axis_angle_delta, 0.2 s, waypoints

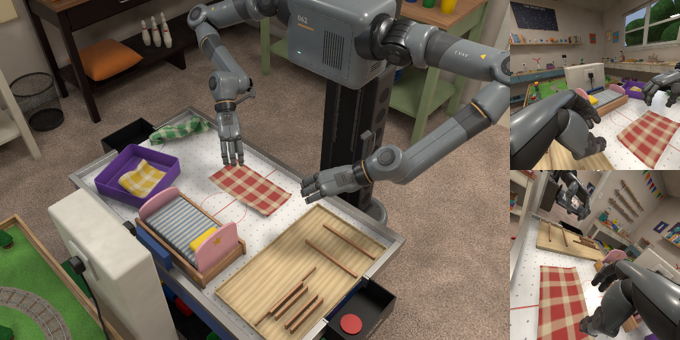R 434 -63 113, 8 15 -99, 65 74 17, 60, tips 16 8 124, 27 86 125, 6 85 125, -16 83 122. L 435 232 176, -2 -59 -81, -93 30 -20, 25, tips 17 -26 123, 25 -67 124, 6 -67 124, -14 -67 121. Base. Camera 1137 750 1070, -50 -52 -69, -70 72 -4

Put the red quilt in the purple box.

right position: -0.6 1.1 -0.4; rotation: -0.21 0.07 0.98 8.2; gripper: 7.1; thumb: 0.0 -0.6 0.0; index: 0.1 0.5 0.0; middle: 0.0 0.6 0.0; ring: -0.1 0.8 0.0
left position: 0.0 0.0 0.0; gripper: 2.5; thumb: 0.0 0.0 0.0; index: 0.0 0.0 0.0; middle: 0.0 0.0 0.0; ring: 0.0 0.0 0.0
base: 0.0 0.0 0.0
